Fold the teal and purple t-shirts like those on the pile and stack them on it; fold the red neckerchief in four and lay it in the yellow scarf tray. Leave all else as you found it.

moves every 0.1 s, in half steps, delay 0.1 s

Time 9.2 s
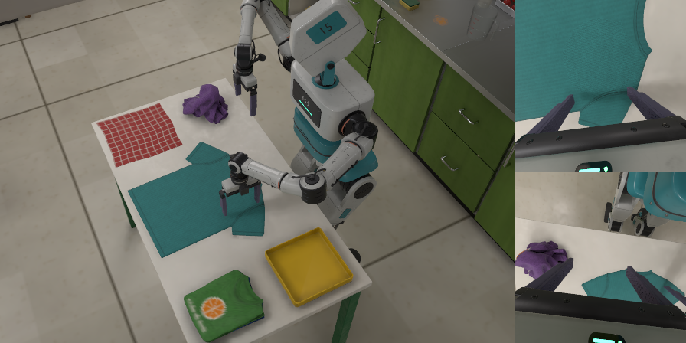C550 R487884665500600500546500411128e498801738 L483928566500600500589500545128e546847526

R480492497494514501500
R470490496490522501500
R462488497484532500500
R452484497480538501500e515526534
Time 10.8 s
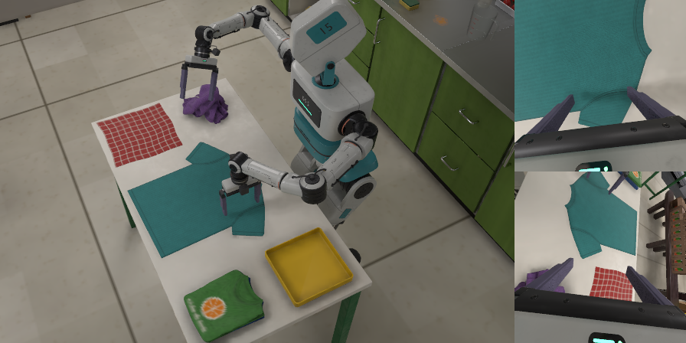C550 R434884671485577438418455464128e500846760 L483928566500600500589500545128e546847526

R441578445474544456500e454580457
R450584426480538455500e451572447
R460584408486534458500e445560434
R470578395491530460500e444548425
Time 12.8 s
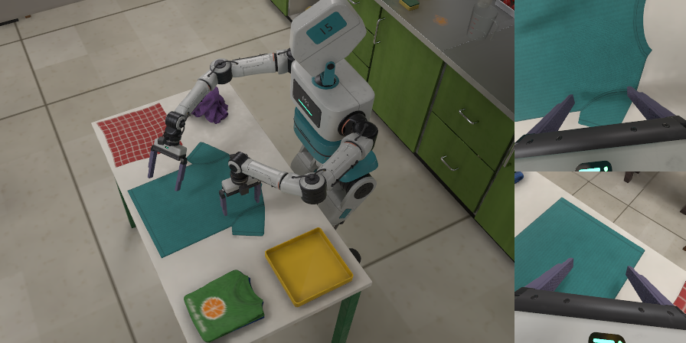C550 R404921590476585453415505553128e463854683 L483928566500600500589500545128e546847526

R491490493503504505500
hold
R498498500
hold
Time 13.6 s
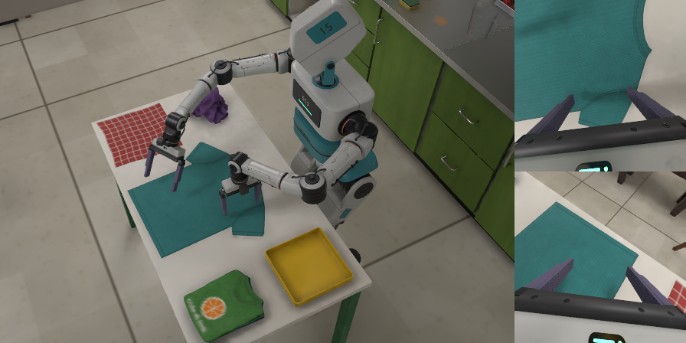C550 R402918588471585456417500555128e463852679 L483928566500600500589500545128e546847526

R486546474 L500510500
R487544476 L500510500
R492526487498500502500
R497508495
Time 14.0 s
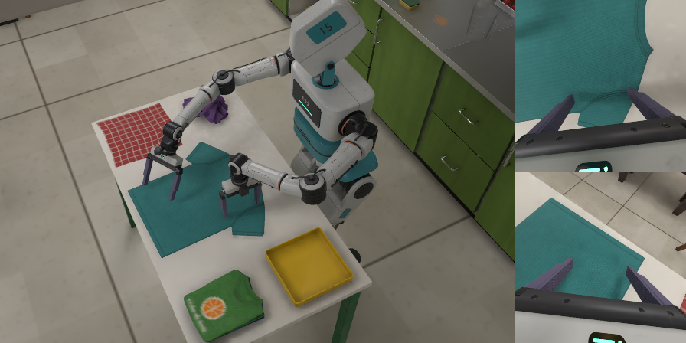C550 R399927583472585456416500555128e467858669 L483930566500600500589500545128e546848526

hold
hold
hold
R498502498 L500502500
R498504498 L500504500
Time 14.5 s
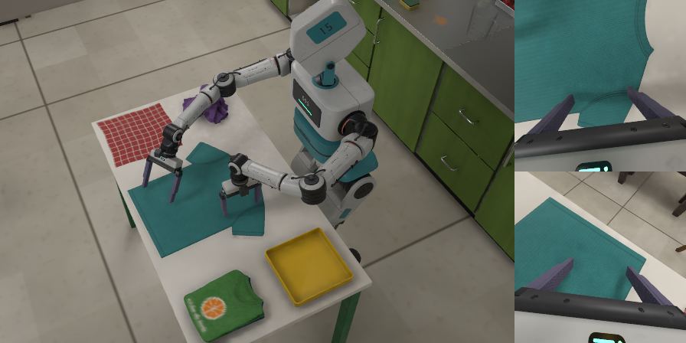C550 R399928582471585455416500555128e467859669 L483930566500600500589500545128e545848526

R498506498
R498504498 L500502500
hold
hold
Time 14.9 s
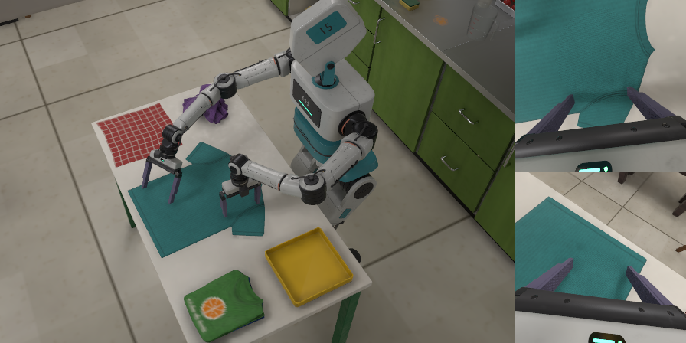C550 R398929582471585455416500555128e467860667 L483931566500600500589500545128e545848526

hold
R500502500 L500502500
R498502500 L500504500
R498504498 L500504500
R499506496 L500504500
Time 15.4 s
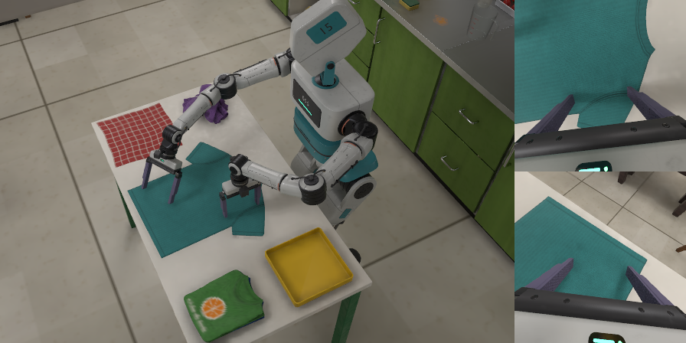C550 R398930582471584455417500555128e468860667 L483931566500600500589500545128e545848526

L500504500
R498504498 L500504500
R498504498
R498506498 L500502500
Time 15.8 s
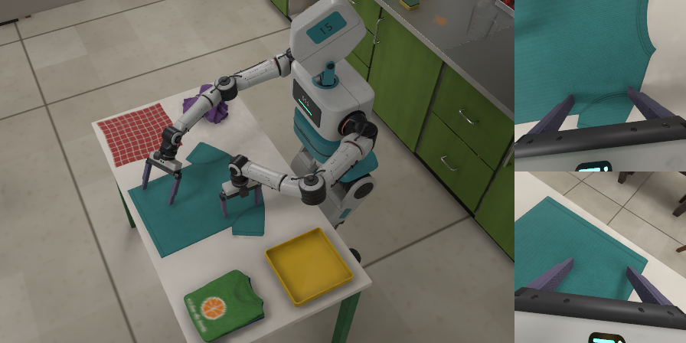C550 R398931581471585455416500555128e468861665 L483932566500600500589500545128e545849526

R498504498 L500504500
R498504498 L500506500
hold
R498502500 L502504500
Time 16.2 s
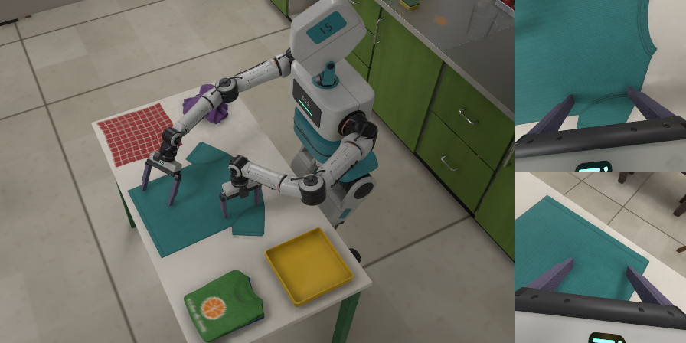C550 R397932580471585455416500555128e469861663 L483933566500600500589500545128e545849526

L502504500
R500502498
hold
hold
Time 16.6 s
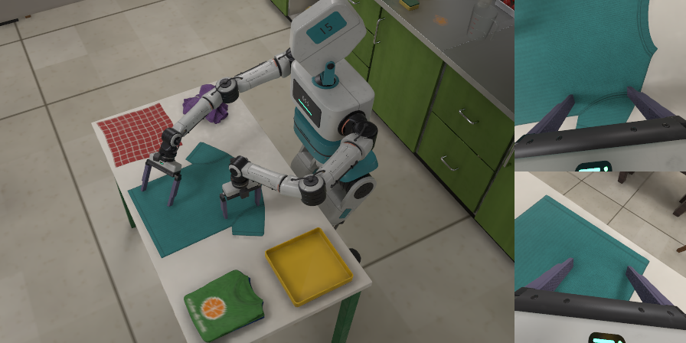C550 R397932580471585455416500555128e469862663 L484933566500600500589500545128e545849526

hold
L498502500
R500502500
L500504500
R500502498
R498504498 L500504500
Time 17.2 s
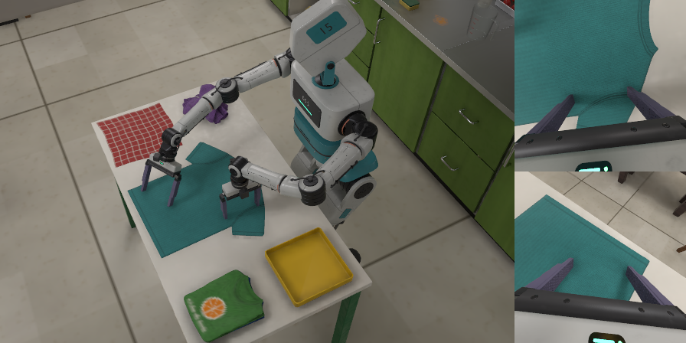C550 R397932580471584455416500555128e470862663 L483934566500600500589500545128e545850526

L500504500
hold
R500504500 L500504500
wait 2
L500506500
R500506500
hold
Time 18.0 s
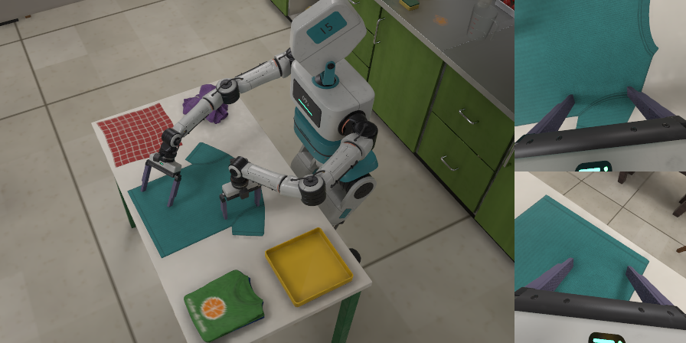C550 R397932580471584455416500555128e470862661 L483934566500600500589500545128e545850526

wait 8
L500504500500502498500
R501504504502504498500 L501504496500504498500
R503506508505506497500 L501504494500506500500
R504508515505510497500 L502504488500508500500
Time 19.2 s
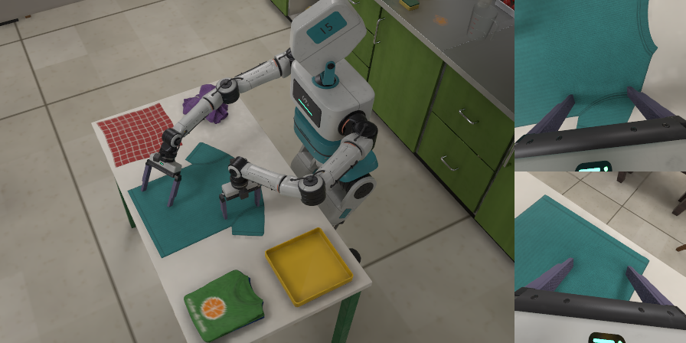C550 R397932580470585456417500556128e470862662 L483934565500600500590500543128e545850526

R505508519505512497500 L500504484500510500500
R507510523505514497500 L501504482500514498500
R509514525505514497500 L501504480500514498500
R510516528507514495500 L501504480500514500500
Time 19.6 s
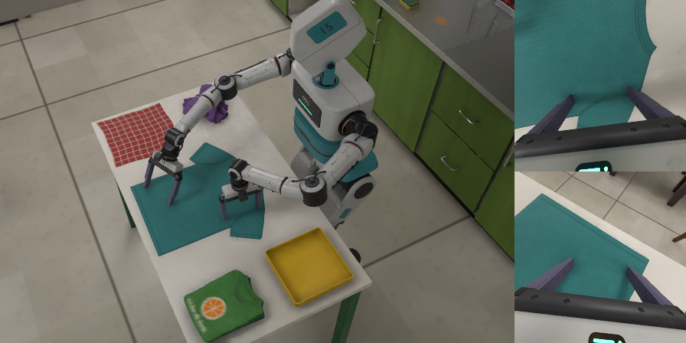C550 R399932584468586461423500564128e468860665 L483934562500600500594500535128e546850525

R512518530507514495500 L499504480500514500500
R512518530507516495500 L497506481500514498500
R512520530507516493500 L497506481500514498500
R514522530507514493500 L497504481500514500500
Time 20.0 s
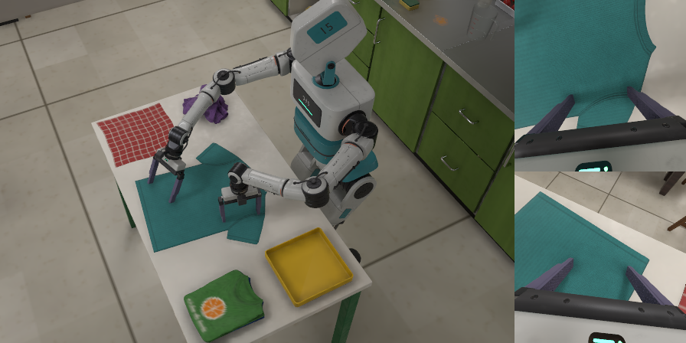C550 R401933588466588467430500572128e466858670 L483934559500600501597500525128e548850524

R516522531507514493500 L497504481498514500500
R516524531507514493500 L496506483498514498500
R514524528507514493500 L496504485500512498500
R512524526505510495500 L498504488500510500500
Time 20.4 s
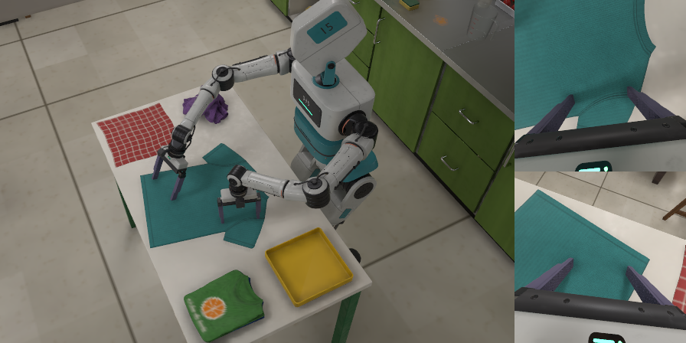C550 R403933593465589472438500578128e465855674 L482934555500600500599500515128e548850524

R511524520505508495500 L497506490500506500500
R508524515
hold
hold
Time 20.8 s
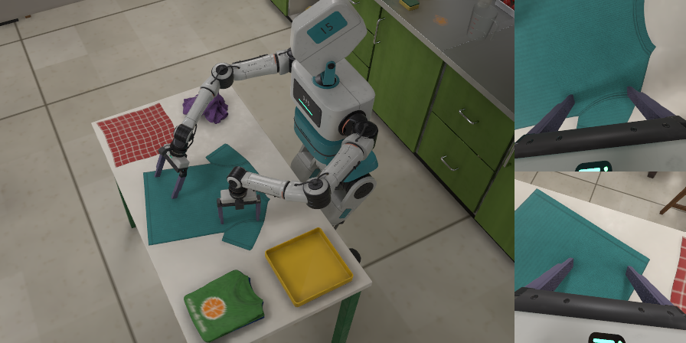C550 R405933595465590474441500581128e464854676 L482934554500600501599500511128e549851523

R508522515505502495500 L497504494498502500500
R516518529507504493500 L495506491498506500500
R520520533507506493500 L495506489498508498500
R516520529505508493500 L496504487498508498500
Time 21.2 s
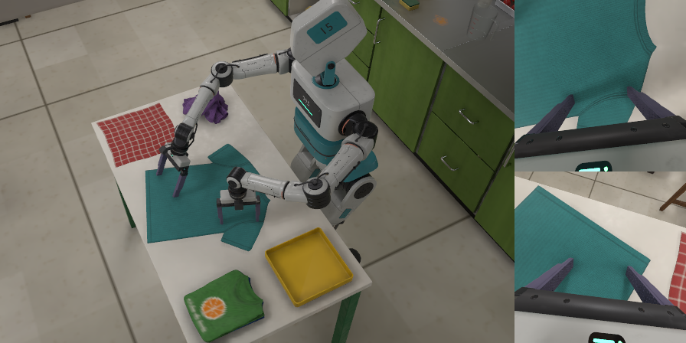C550 R407933598466591476443500582128e464854677 L482934553500600500600500508128e549850523

R516522527505512493500 L494506485498510500500
R520522529507514493500 L492506485500514500500
R524522534507516493500 L492504485500516498500
R524522534505516491500 L490504482498516498500
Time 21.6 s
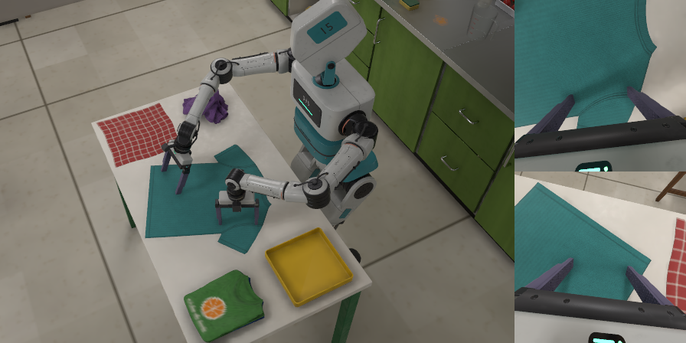C550 R410933602467592481450500586128e463852680 L481934551500600500600500499128e548851524

R526522534507518491500 L490504484498516500500
R528522534507518491500 L490506486500516500500
R528522534505518491500 L488504484500516500500
R529522534505518491500 L488504486500518500500
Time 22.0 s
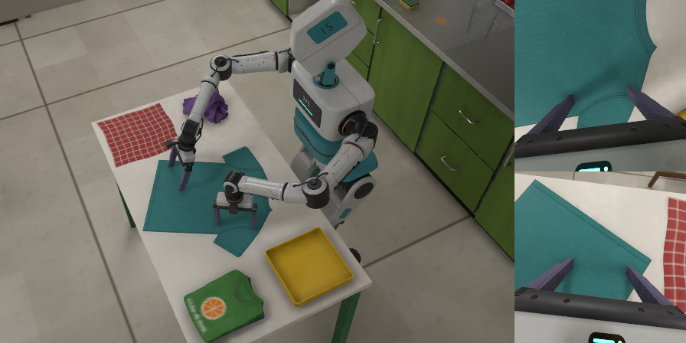C550 R415933608468594487461500592128e463850684 L479934548500600500599500487128e548851524

R529522534505518491500 L488504488500518498500
R532522533505516491500 L485504490500516498500
R532522531505516491500 L485504490500516500500
R534520531505518491500 L487504490498516500500
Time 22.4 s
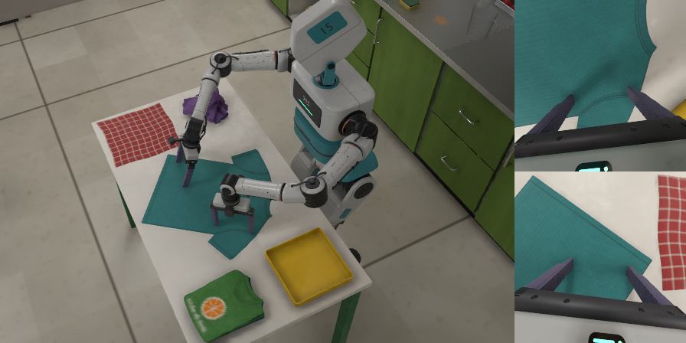C550 R420933613471595492473500596128e462849687 L476934546501600500597500474128e546851525

R534520531505518491500 L487504490498518500500
R534520531505518491500 L485504492500518500500
R534518531505518491500 L485506494500516500500
R536518529505516491500 L485504494500516498500
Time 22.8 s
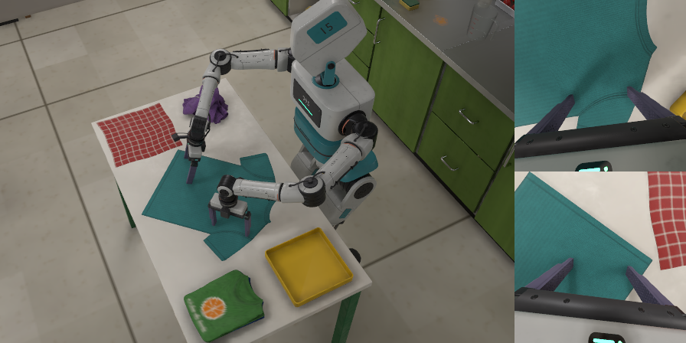C550 R427933618474597496486500599128e462848690 L473934544500600500593500462128e545852526

R537516527505516491500 L487504494500518498500
R537516527505518493500 L486504496500518500500
R537516525503518492500 L484504496498516500500
R537514525503516490500 L484504498498516500500
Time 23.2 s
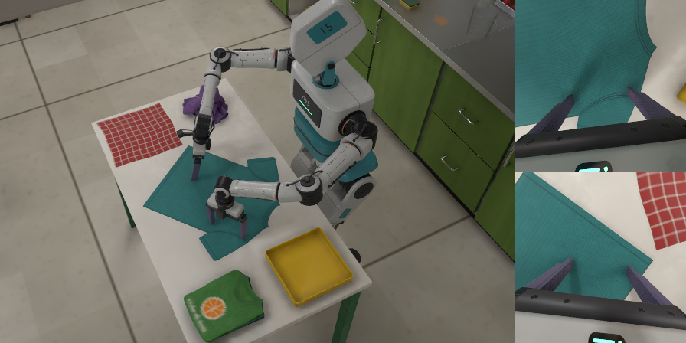C550 R434933623478598500499500600128e462848693 L471934543500600500587500451128e543852528

R537514525505516491500 L484504498500518500500
R537514523503518492500 L484504498500518500500
R539512522503518492500 L484504500498516500500
R539512522503516490500 L484504502498516500500
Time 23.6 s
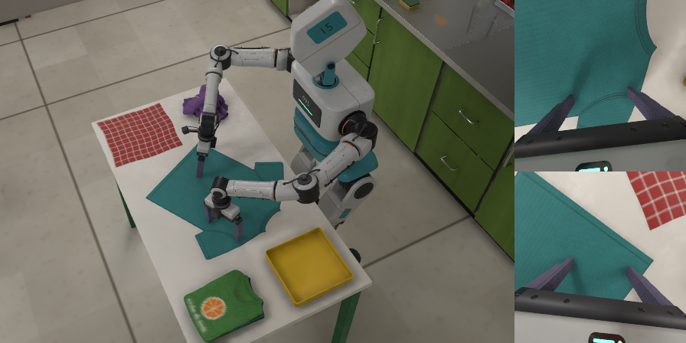C550 R441934626483599502512500599128e462848697 L467934542500600500580500440128e540853531

R539512522503516492500 L484504502500518498500
R540512520503516492500 L486504502500518498500
R540510518503516492500 L485506504500516500500
R540510518503518492500 L485506504500516500500
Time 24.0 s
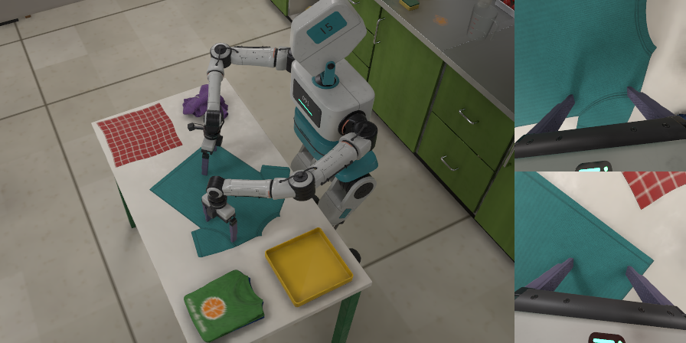C550 R449934630488599503524500597128e462848700 L464934543501600500572499430128e537853534

R540510518503518492500 L485504506498518500500
R540508516501516490500 L485504506498518500500
R540508516501516490500 L485504506500516500500
R540508514501516492500 L485504508500516500500
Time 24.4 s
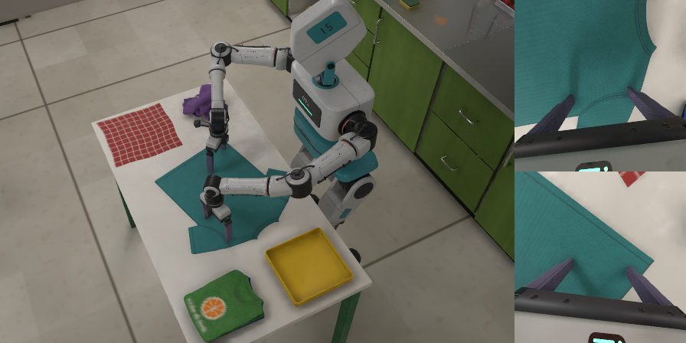C550 R457934632493600503536500593128e463848702 L461934544500600500562500422128e535854537

R540508514501516494500 L485504508498518500500
R541506512501518492500 L484504510498518500500
R539506510501516492500 L486506510500516500500
R537506509501516494500 L486506510500516500500
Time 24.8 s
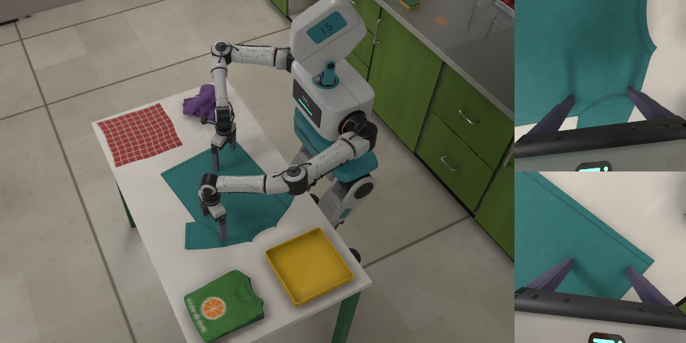C550 R465934634497600502548500588128e463849705 L458934546500600500552500415128e532854541

R535506509501514494500 L488504510500514498500
R529506506501512494500 L490504511500512498500
R523506505501508494500 L493504507498510500500
R520506505503506494500 L493506505498508500500
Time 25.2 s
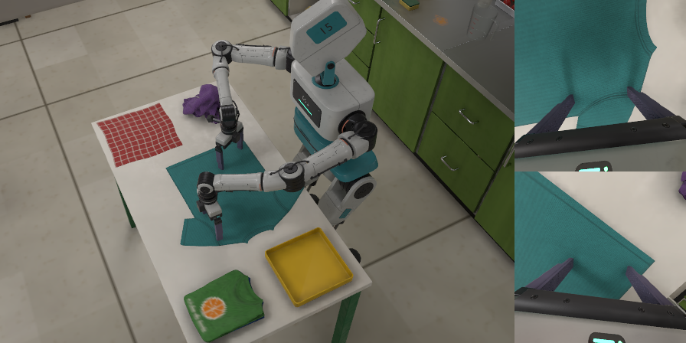C550 R471934635500600501556500583128e463850707 L456934548501600500543500410128e529855544

R514506504503504496500 L495506503
R510506503 L498506502500502500500
hold
hold
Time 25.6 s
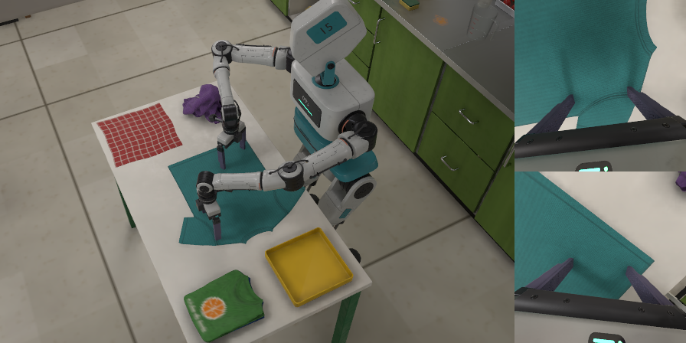C550 R473934635500600501558499581128e463850707 L455934549500600500541500409128e529855545

hold
R498506502 L496504499498500502500
R492506499 L490504497497498504500
R483506494500500498500 L481504489495498507500
R475508488 L474502484494500511500
